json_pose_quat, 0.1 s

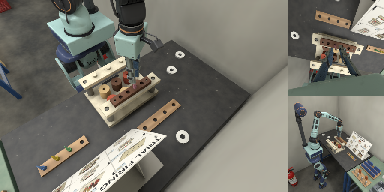R 475 -25 213, 2 -1 -100, 45 -89 2, 25. Base. Camera 751 -252 628, -38 39 -84, 69 73 3
{"arm": {"position": [0.475, -0.025, 0.213], "rotation": [0.006, 0.973, 0.230, 0.006], "gripper": 0.025}, "base": [0.000, 0.000, 0.000]}

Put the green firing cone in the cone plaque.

{"arm": {"position": [0.473, -0.057, 0.245], "rotation": [0.003, 0.979, 0.204, 0.003], "gripper": 0.028}}
